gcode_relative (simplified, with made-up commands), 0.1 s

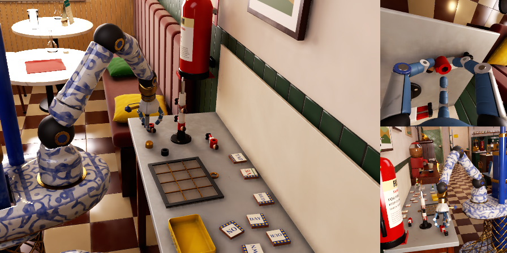R 495 249 39, 15 25 -96, 55 78 29, 44, tips 0 -29 146, 26 14 146, -28 16 147. Base. Camera -140 -1165 841, 45 76 -46, 87 -49 4

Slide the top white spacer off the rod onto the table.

G91 G1 X0.5 Y-3.1 Z14.9 A0.1 B-1.1 C-1.0 S49.5
M100 (thumb) 0.0 -1.3 0.0
